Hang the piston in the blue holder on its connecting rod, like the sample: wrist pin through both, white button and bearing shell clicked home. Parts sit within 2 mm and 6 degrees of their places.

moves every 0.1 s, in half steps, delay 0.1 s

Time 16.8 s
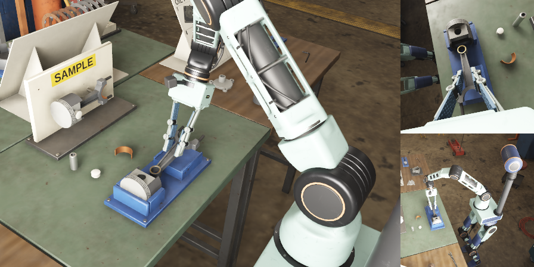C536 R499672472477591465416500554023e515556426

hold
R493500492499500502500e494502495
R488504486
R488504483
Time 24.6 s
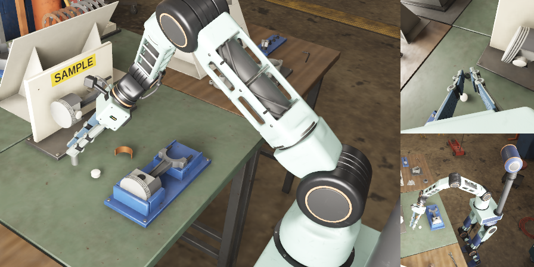C536 R436674470436576487481500598019e503562417

R569434475499478502500
R585448472499476502500
R593460471498476499500
R596470467498476499500
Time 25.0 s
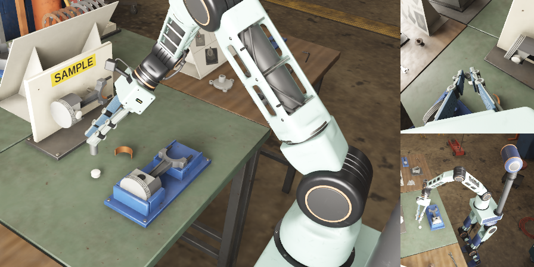C536 R452660465438575478466499594019e512552415

R598478467498476499500e535474497
R598484464498476499500
R598490464498476499500
R593496468498478499500
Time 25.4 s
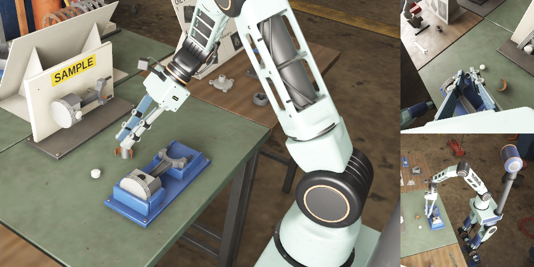C536 R473656457443576468450499587019e521545414

R579502472498482499500
R558508477498484499500
R536510482498490499500
R517508491498494499500
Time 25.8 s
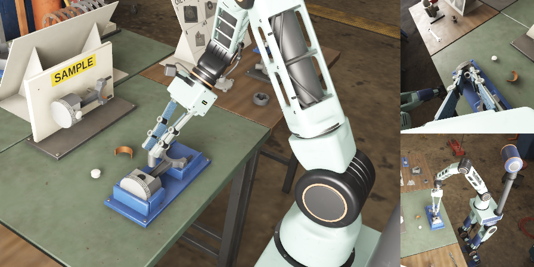C536 R488656452447576461440500580019e526542415

hold
hold
hold
R489500494
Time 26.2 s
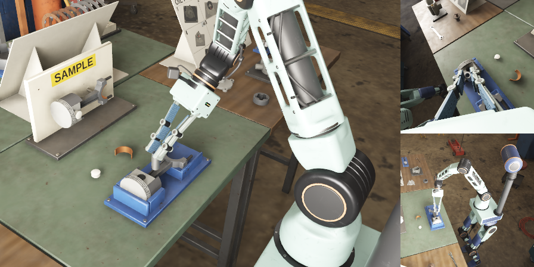C536 R489657451448576460439500579019e526543416

R480500487
R472500481
R473502479
R478502483
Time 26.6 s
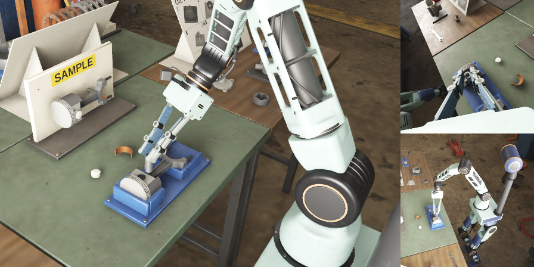C536 R484657448448576460439500579019e526542414

R484502488
R490504493
R495506496
R498506499
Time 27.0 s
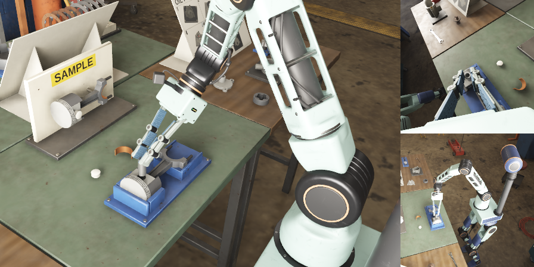C536 R481658445448576460439500579019e525542412

R500506500
R500510500
R500512500e488508503
R500518500
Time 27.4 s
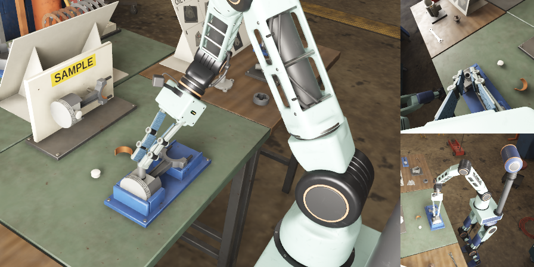C536 R481660445448576460439500579019e524543413

R500522500
R500526500
R500524500
R500520500
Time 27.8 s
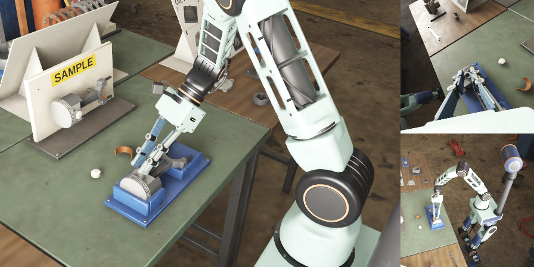C536 R481665445448576460439500579019e521545415

R500516500
hold
hold
hold
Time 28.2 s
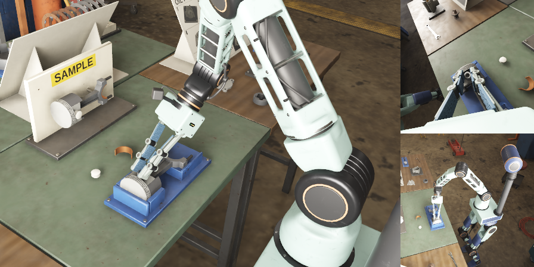C536 R481668445448576460439500579019e520547417

hold
R502500501500500500513
hold
R500500500
hold
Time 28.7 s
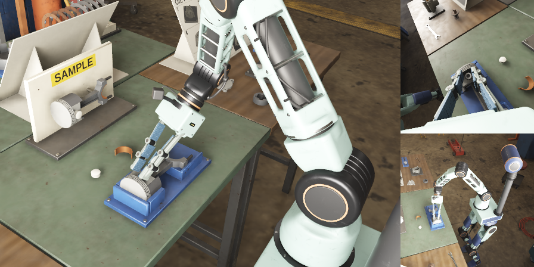C536 R481668445448576460439500579030e520547417

hold
hold
R499484502500504500500
R495468504500508500514
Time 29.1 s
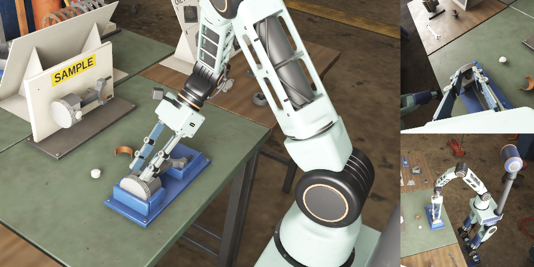C536 R481668445448576460439500579032e520547417

R482456517500516500500
R466456532501524498500
R444478550501530498500
R429506559501534498500
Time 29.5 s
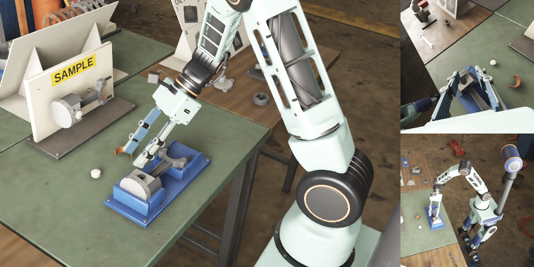C536 R476659450444576468451500587046e524542412

R427538562501536498500e456534509
R436558557501536498500
R457566540503532500500
R475564526502528501500
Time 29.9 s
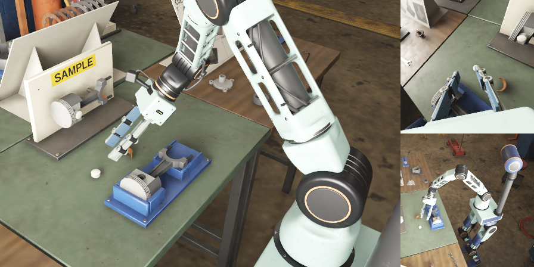C536 R461667463439577483474501597046e516549413

R489550511502520501500
R496532505503512500500
R502516501
hold
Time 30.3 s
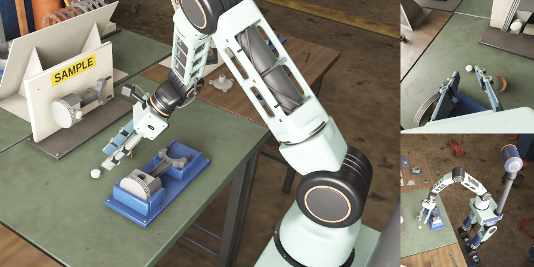C536 R459676465437577491486500599046e511554416

R502502501500502500500
R500500500
R498500499
R490508500
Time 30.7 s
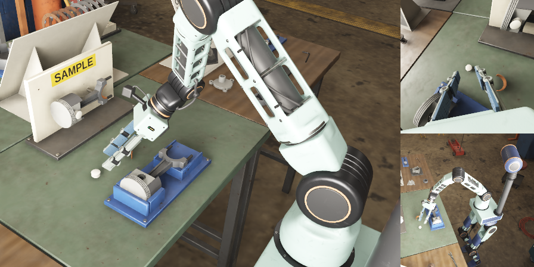C536 R459677465437577492488500599046e511554416

R482518501
R473530499
R467536500
R470534500
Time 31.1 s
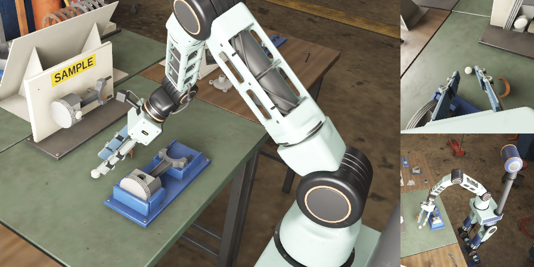C536 R454681465437577492487500599046e508557417

R477526500
R486518499
R491510498
R496504499
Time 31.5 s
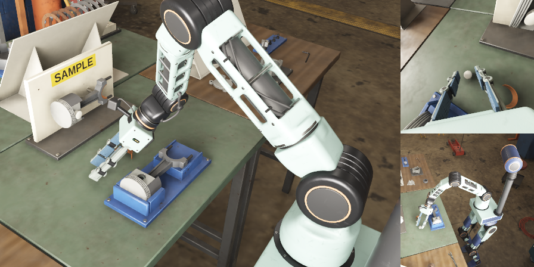C536 R450687465437577492487500599046e505562419

hold
hold
R500500500500500500460
R500500500500500500460
R500500500500500500460
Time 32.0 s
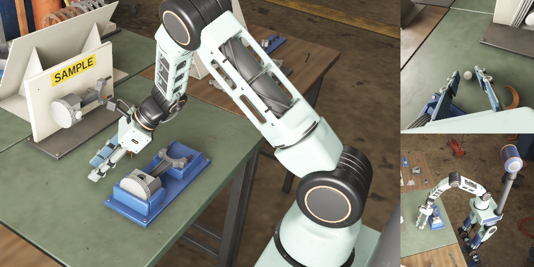C536 R450687465437577492487500599045e504562419

R500500500500500500463
hold
hold
R500498500
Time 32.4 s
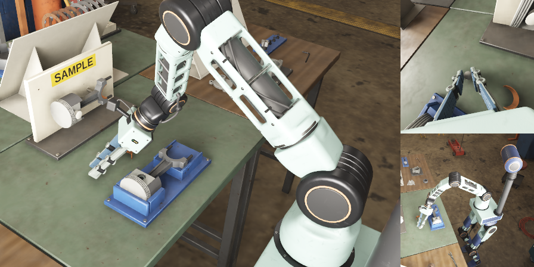C536 R450687465437577492487500599023e504562419

R500486500500498500500e499494492
R504468498500494500500
R514442495500486500500
R527424491500478500500
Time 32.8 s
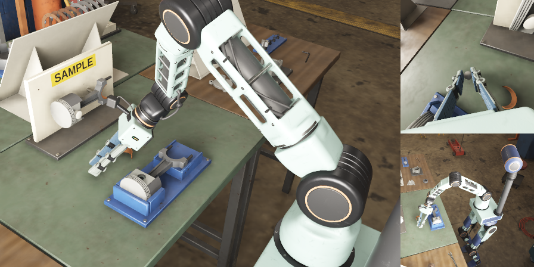C536 R450684465437577491486500599023e505560417

R547422488500472500500
R565428481498470499500
R581444476497472500500
R592456472497470500500e538472499
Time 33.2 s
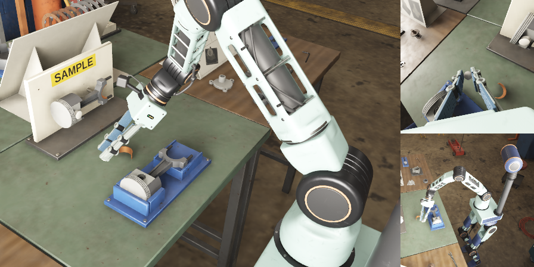C536 R459668462440577480468499595023e514551415

R596472470497470500500e530480503
R596486470498470499500
R583500473498474499500
R567510476498480499500
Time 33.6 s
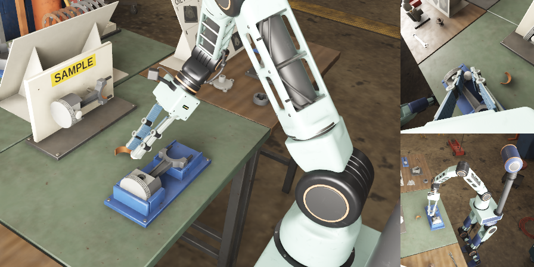C536 R479661456445577468449499586023e522545415

R540516480498486499500
R520516487498490499500
hold
R503504500
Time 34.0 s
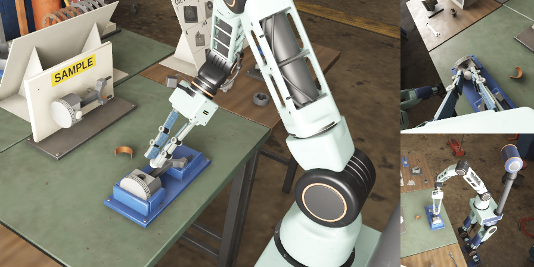C536 R489664451449577461440500580023e523545418

hold
hold
R489502491
R478502483
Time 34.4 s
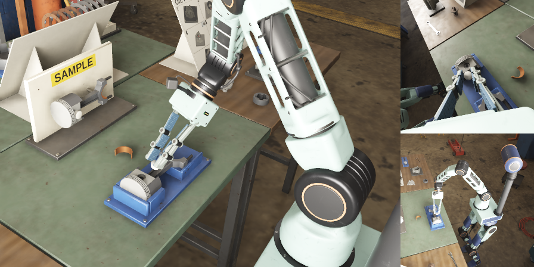C536 R489664451450577461439500579023e523546418

R471502478
R471502478
R478504483
R483504487
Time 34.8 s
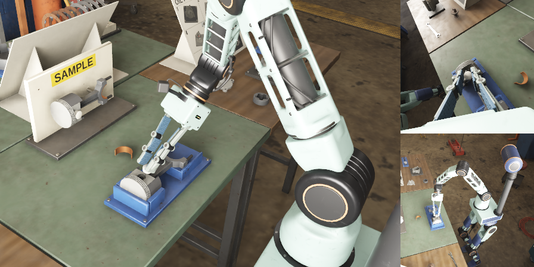C536 R484665447450577461439501579023e522545416

R490504493
R495506496
R498508499
R500508500
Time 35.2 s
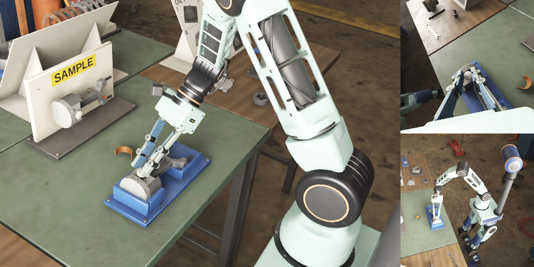C536 R481666445450577461439501579023e521545415

R500508500
R500510500
R500510500
R500510500
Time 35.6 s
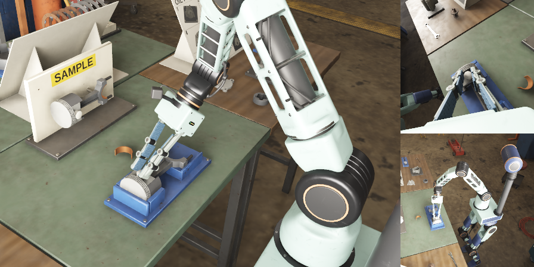C536 R481668445449577461439500579023e520546416

R500510500
hold
hold
R500504500
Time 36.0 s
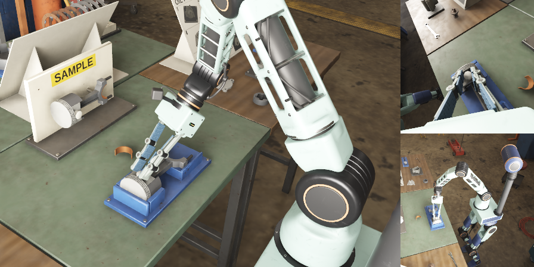C536 R481668445449576461439500579023e520547416

R500500500
R500498500
R500496500
hold
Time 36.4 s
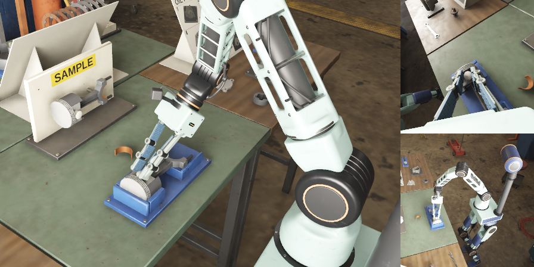C536 R481668445449577461439500579023e520546416

hold
R502496501500500500515
hold
hold
R500500500
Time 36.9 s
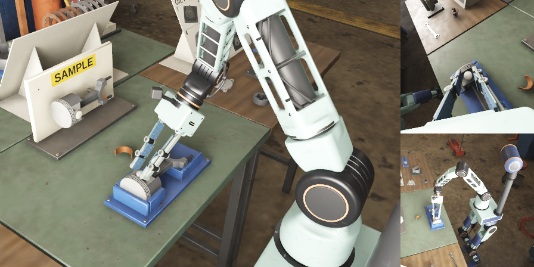C536 R481667445449577461439500579036e520546415

R499492502
R498480503500504500500
R489476511500512500500
R480480523498524499500e503490482
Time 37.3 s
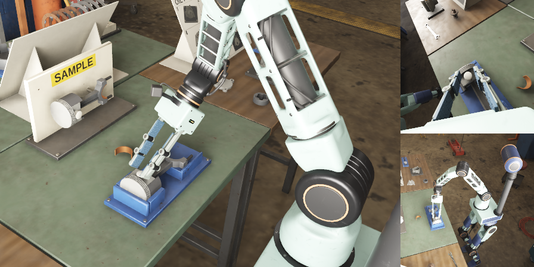C536 R481665446449577462440500580038e522545415

R474488531500532497500
R472496529500536497500
R477502527500538497472
R481504525500538497500
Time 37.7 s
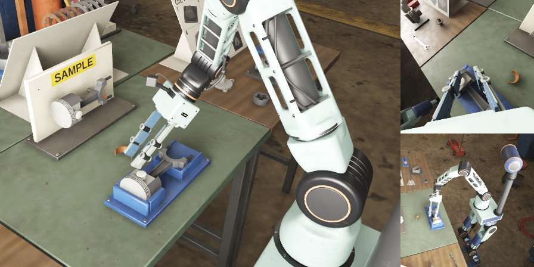C536 R476662451443578473459502591038e522543411

R482504524500538497500
R484506521500538497500
R484506521500538497500
R485506516500538497500
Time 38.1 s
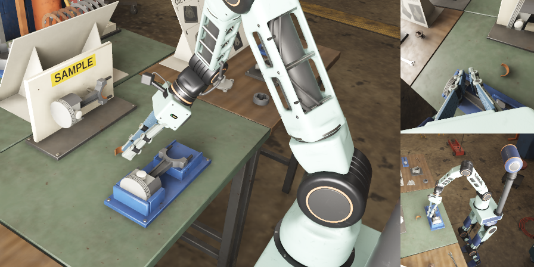C536 R472663457439579489486503599010e523541408

R487506517500538497500
R487506517500538497500
R487506517500538497500
R488508516500538497500
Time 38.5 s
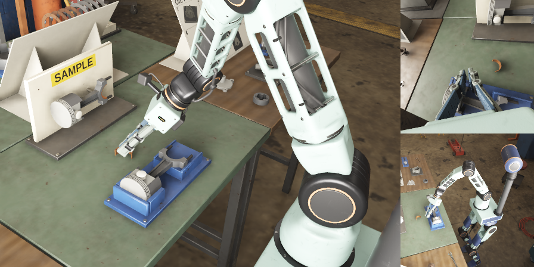C536 R469665461440580505515504599010e523540403

R489508514500538497500e489500474
R489508514500538497500
R489508514500538497500
R491508516500540497500
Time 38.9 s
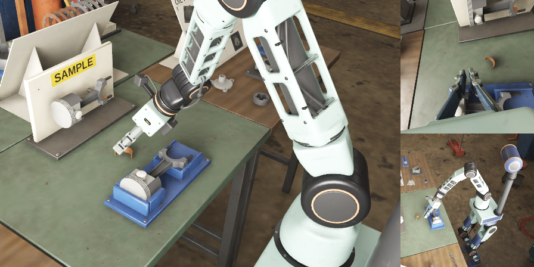C536 R466667464446581521542505591010e522539398

R490508513500538497500
R490508513500538497500
R490508513500538497500
R492508514500538497500
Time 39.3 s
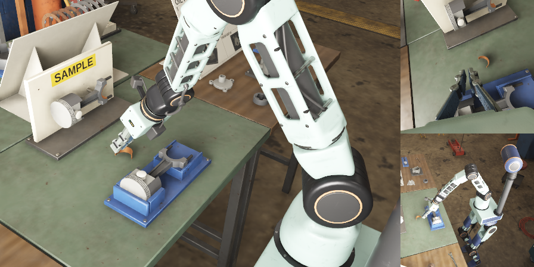C536 R464668467455583534566505575010e519540394

R491508511500538497500
R493508512500538497500
R493508512500538497500
R494510511500538497500
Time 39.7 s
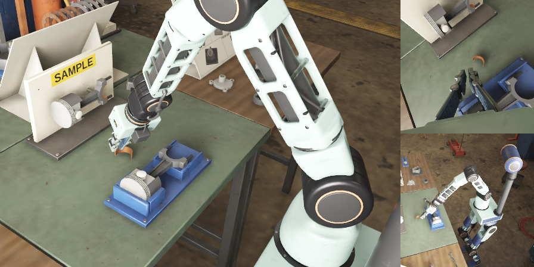C536 R463670469468584545585504553010e516542393

R493510510498538499500
R494512508498538499500
R494512508500538497500
R495512506501538498500
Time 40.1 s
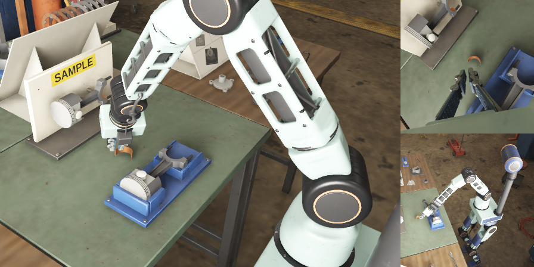C536 R461673471484585551597503526010e512545396

R495512506501538498500
R498512506500536497500
R499512504500534497500
R500510503501530498500
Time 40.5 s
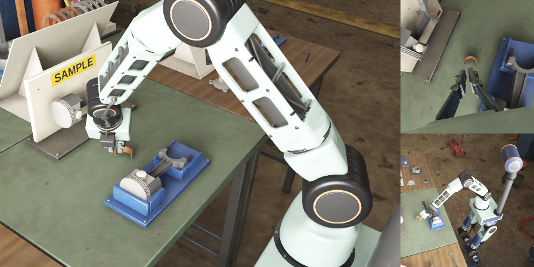C536 R460676473500585553600501498010e506551397

R497508500501524498500
R499506502501516498500e490514513
R502504501501508498500
hold
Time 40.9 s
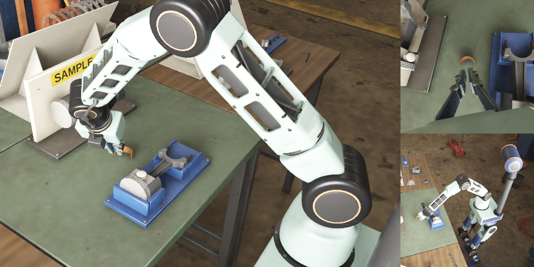C536 R460677473511585552598500480010e502555399

hold
hold
hold
R501504506500502500500
R502510514
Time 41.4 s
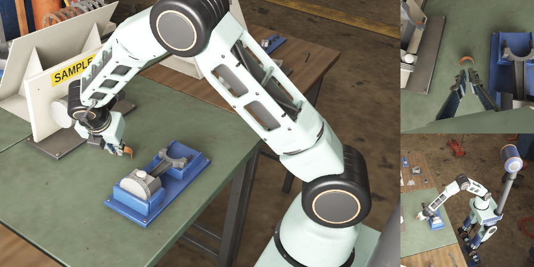C536 R460678473512584552598500479010e502556399

R505522524500502500500
R505528529499502502500
R507530528
R506526525500502500500
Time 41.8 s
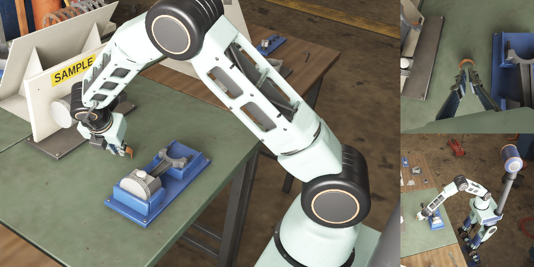C536 R461682477512585552597500477010e500559402

R504522518
R503518512
R504514508
R501508506
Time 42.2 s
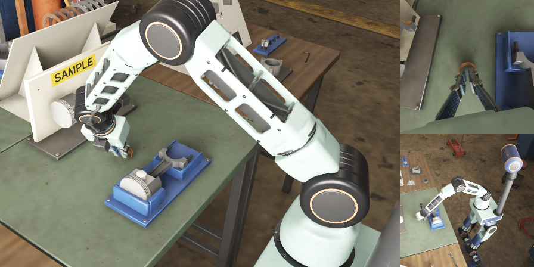C536 R462687481513585551597500476010e498563405

hold
hold
hold
R500500500500500500520
hold
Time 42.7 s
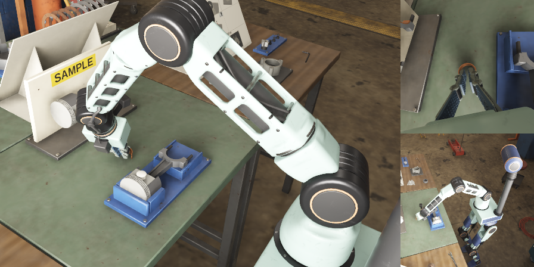C536 R463688482513585552597500476010e497563406

hold
hold
hold
hold
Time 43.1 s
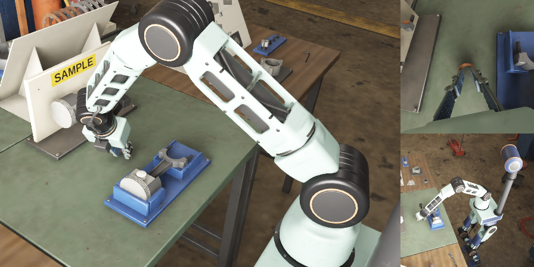C536 R463688482513585552597500476028e497563406

R500496500500498500500
R500490500502494501500
R500482500503484500500
R503476500503474500500
R503476500503466500500
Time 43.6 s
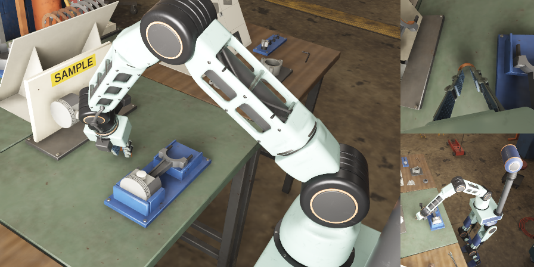C536 R463686482510584553598500482028e499561404

R504474501503462500500
R506476499501460498500
R510478500500462500500
R512480501500462500500
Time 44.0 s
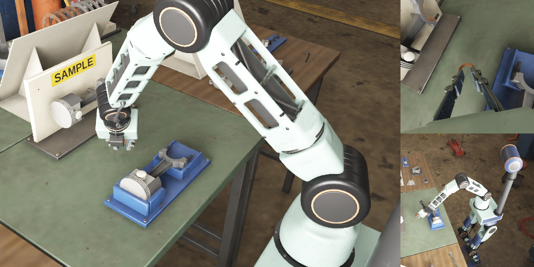C536 R463680482495583556600500509028e504554401

R514478501502460501500
R516480499500462500500
R518484499500462500500
R520484503500462500500
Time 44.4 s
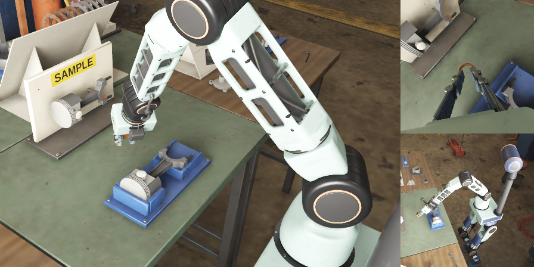C536 R466676482479583552592500538028e508549397

R518486499500462500500
R522486501500462500500e515488514
R522488501500462500500e521488526
R523488503498462499500e521490529
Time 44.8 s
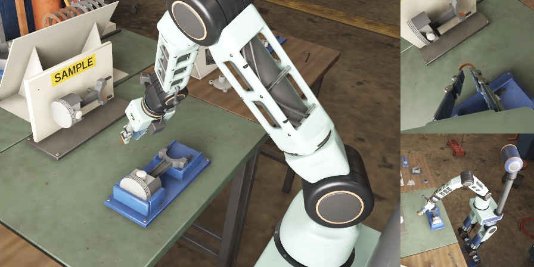C536 R471672483464583544578500563028e509548395

R523490500498462499500
R523492500500460500500
R524492501500462500500
R524492501498462499500
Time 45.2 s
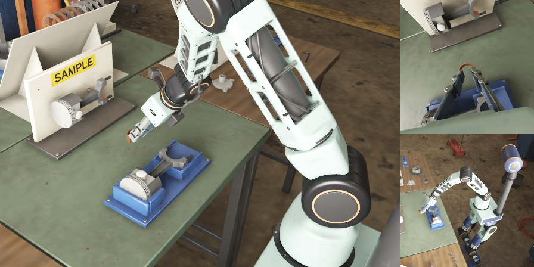C536 R476670483454583532556500583028e513546402

R524494501498460499500
R524496501498460499500
R524496501500462500500
R524494501500462500500
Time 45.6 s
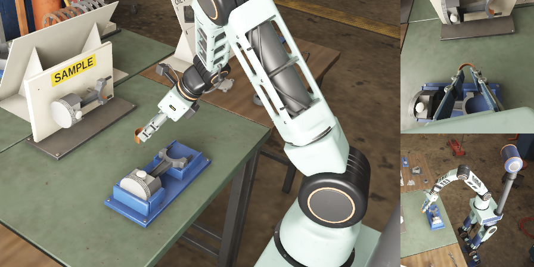C536 R481669483447583517530500595028e516547410

R527496501498460499500
R527498501498460499500
R524498501500462500500e499520534
R524498501500462500500
